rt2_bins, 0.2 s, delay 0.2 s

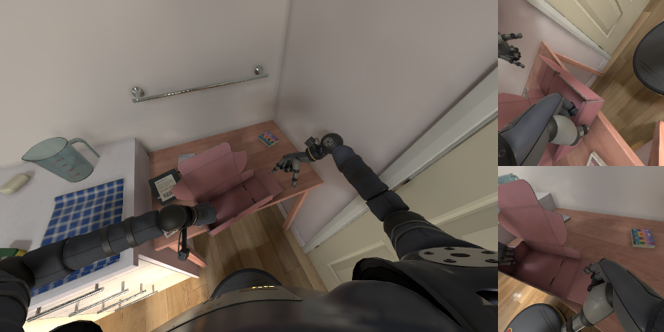R 483 -222 119, -47 49 -74, 86 43 -27, 71, tips 15 -12 123, 15 104 124, 6 43 75, -10 41 66, -21 39 60. L 388 122 38, 30 30 -91, -17 95 26, 0, tips 18 -42 124, 16 -62 124, 6 -46 62, -11 -43 56, -22 -42 51. Base. Head -10 52. Camera 123 -14 691, 61 -11 -79, -17 -98 0

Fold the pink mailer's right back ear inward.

0 137 133 119 146 107 128 67 128 128 128 128 128 128 128 128 128 128 128 128 128 128 128 130 128 129 130 128 128 255 127 128 128 128 128 128 128 128 128 128 128 128 128 128 128 128 128 128 128 128
